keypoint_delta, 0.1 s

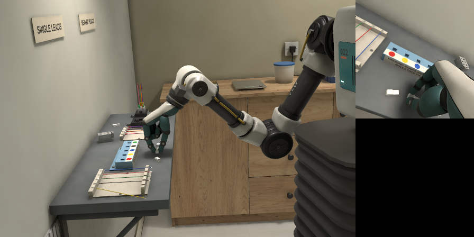R -86 392 1063, -2 99 -17, -99 0 11, 0, tips 15 37 124, 16 57 125, 6 44 67, -10 41 59, -22 40 53. Base. Camera 1267, -2 28 96, 100 7 0

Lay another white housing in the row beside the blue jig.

R501508498507500498498500498t501505499i501495499m500500500r500500500l501500501 B500500500
